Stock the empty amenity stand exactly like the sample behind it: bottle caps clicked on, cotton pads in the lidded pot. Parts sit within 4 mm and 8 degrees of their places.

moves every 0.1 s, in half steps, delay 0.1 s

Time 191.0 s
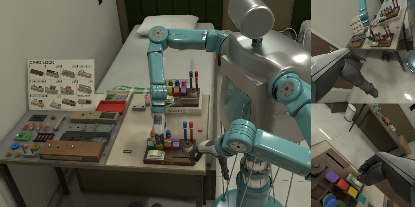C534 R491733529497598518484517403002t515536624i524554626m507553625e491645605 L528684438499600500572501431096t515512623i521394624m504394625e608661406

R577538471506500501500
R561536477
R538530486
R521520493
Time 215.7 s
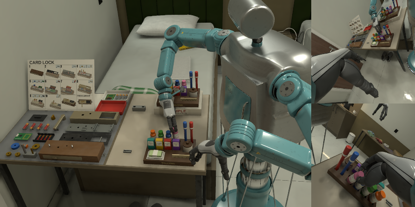C534 R502734555511598486496486401015t515532624i524563625m506561625e511657645 L528685438499600500572501431096t515512623i521394624m504394625e608661406

R512510486517500511500
R510510485514500512500e478494476
R505506489e487498482
R502500496504500502500
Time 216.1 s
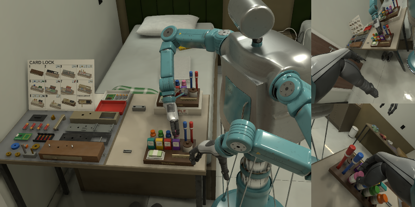C534 R504737552504600497497497400015t515532624i524563625m506561625e507656641 L528684438499600500572501431096t515512623i521394624m504394625e608661406

R500500500
hold
hold
Rt501506498i499497499m500497499
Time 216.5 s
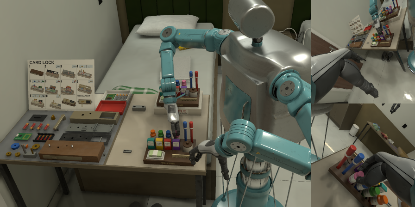C534 R504737552504600498497498400015t515532624i524563625m506561625e507656640 L528685438499600500572501431096t515512623i521394624m504394625e608661406

Rt500502500i500499500m500499500
R500500500500498500500t500499500i500501500m500501500
Rt500499500i500501500m500501500
Rt500498500i500502500m500502500
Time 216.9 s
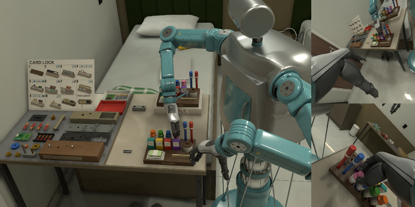C534 R504737552504600498498498400018t515530625i524564625m506562626e506656640 L528685438499600500572501431096t515512623i521394624m504394625e608661406

R500496500t500501500i500499500m500500499
R500488500500502500500t500498500i500503500m500503500
R499478502t500498500i500502500m500503500
R496460509t500492500i500508500m500509500
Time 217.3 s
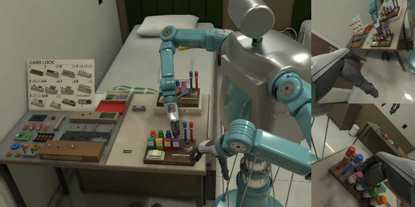C534 R504734552504600498497498400022t515529625i524566625m506565625e507655641 L528685438499600500572501431096t515512623i521394624m504394625e608661406

R488440519t500487500i500513500m500512500
R478426536501504503500t500483500i500517500m500516500
R469422554501508503500t500482500i500518500m500517500
R462426568502510501500t500487500i500512500m500513500
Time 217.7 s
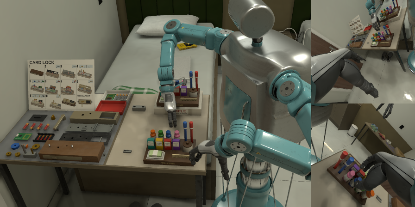C534 R499720559502600498494498400056t515512625i524584625m506582626e515649650 L528685438499600500572501431096t515512623i521394624m504394625e609661406

R457430573502510501500i500505500
R455434573504512502500
R455440573504512502500
R460450567504508502500
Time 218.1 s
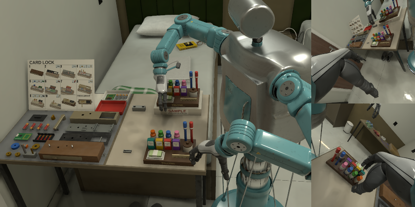C534 R490705575500600499486499401069t515505625i524589625m506589626e528647660 L528685438499600500572501431096t515512623i521394624m504394625e609661406

R465460556502506501500
R475472541
R483484525
R492494512
